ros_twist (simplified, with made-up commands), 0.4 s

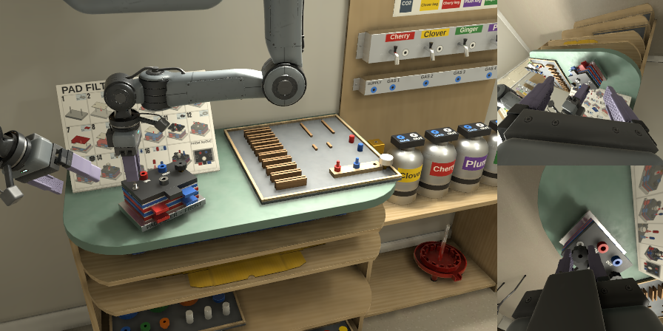R 54 94 138, 0 0 -100, 100 -5 0, 31. L -139 175 244, 41 -54 -73, 35 84 -43, 94. Base. Camera -954 -77 735, 85 -9 -51, -12 -99 -1

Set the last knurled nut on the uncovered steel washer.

right_twist: {linear: {x: 0.000, y: 0.003, z: -0.008}, angular: {x: 0.00, y: 0.00, z: 0.00}}
right_gripper: {position: 0.000}
left_twist: {linear: {x: 0.000, y: 0.000, z: 0.000}, angular: {x: 0.00, y: 0.00, z: 0.00}}
left_gripper: {position: 0.094}
cmd_vel: {linear: {x: 0.000, y: 0.000}, angular: {z: 0.000}}
